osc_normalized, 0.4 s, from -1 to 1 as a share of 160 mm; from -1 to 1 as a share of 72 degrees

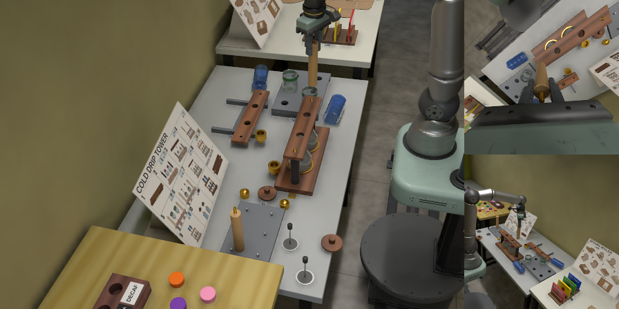R 435 -56 360, 0 0 -100, 51 86 0, 29. Camera 178 1348 1217, 28 -69 -67, -95 -30 -8

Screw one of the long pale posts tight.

[0.008, -0.002, -0.184, 0.000, 0.000, 0.000, 1.00]
